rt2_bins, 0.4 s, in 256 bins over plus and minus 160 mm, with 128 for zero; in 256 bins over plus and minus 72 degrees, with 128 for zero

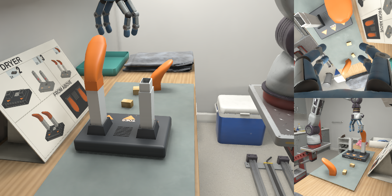R 813 -11 325, 0 1 -100, 90 -43 -1, 83, tips 18 -50 146, 18 49 147, -18 50 146, -18 -50 147. Base. Camera 594 792 473, 15 -89 -42, -99 -15 -4

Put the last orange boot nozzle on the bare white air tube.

0 108 58 91 128 128 101 86 128 128 128 128 128 128 128 128 128 128 128 128 128 128 128
